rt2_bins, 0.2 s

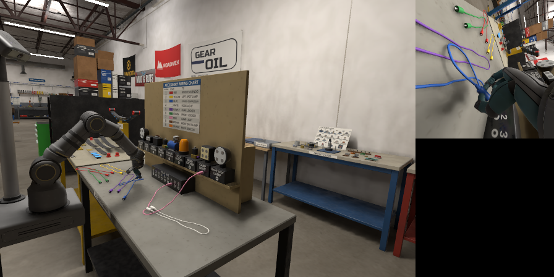R 531 188 924, 37 8 -93, 2 100 10, 3, tips 15 27 90, 16 48 92, 5 38 53. Base. Camera 10 -1085 1383, 63 76 -15, 77 -64 4

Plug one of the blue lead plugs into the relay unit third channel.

0 138 128 124 127 128 128 255 128 128 128 128 128 128 128 128 128 128 128 128
